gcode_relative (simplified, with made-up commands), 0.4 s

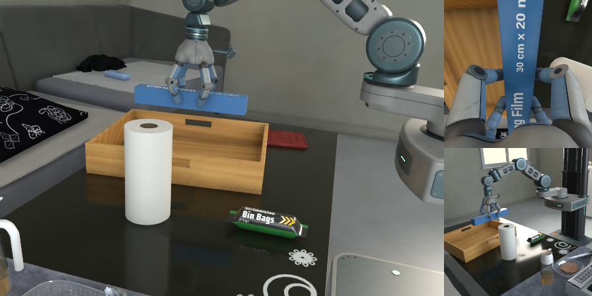R 703 -142 250, 3 2 -100, 63 77 3, 67, tips 0 -42 157, 44 0 157, 0 44 157, -43 0 157. Camera 331 920 525, 23 -91 -35, -96 -28 7

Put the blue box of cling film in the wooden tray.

G91 G1 X-1.5 Y-56.9 Z-73.1 A0.2 B0.3 C2.3 S51.9
M100 (ring) 0.2 0.0 0.1
